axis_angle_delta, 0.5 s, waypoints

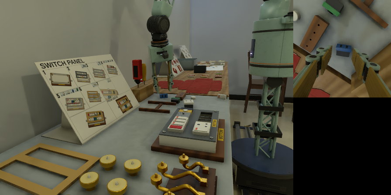R 613 477 64, 1 -21 -98, 88 47 -9, 56. Base. Camera 284 1505 304, 38 -89 -26, -92 -38 -5

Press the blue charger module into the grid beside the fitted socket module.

position: -1.2 1.7 0.4; rotation: -0.77 -0.63 0.11 29.3
base: 0.0 0.0 0.0
